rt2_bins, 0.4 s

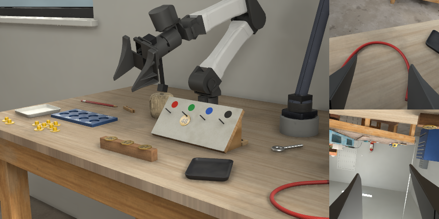R 349 -300 136, 92 7 -38, -20 92 -32, 71. L 286 341 116, 82 -31 -48, -33 -94 5, 75. Camera 1005 806 361, -56 -80 -23, -81 58 -2

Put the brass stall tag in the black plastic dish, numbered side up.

0 126 143 127 129 160 125 99 128 128 128 128 128 128 0
